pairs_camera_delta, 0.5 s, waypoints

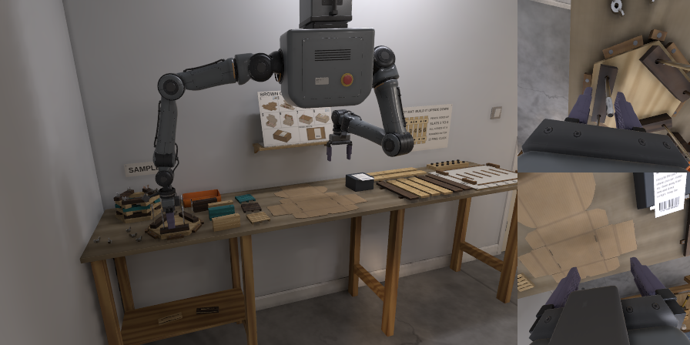R 412 -76 1603, 4 96 28, 99 -9 14, 94. L -375 217 1342, 5 96 28, -27 -26 93, 42. Base. Camera 620, -5 -96 -28

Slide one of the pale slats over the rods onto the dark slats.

R: position x=+0 y=+0 z=+0 | L: position x=+40 y=-99 z=-19 rotation rx=-0.2 ry=-1.3 rz=+0.0 | base forward=+0 left=+0 turn_left=+0.0
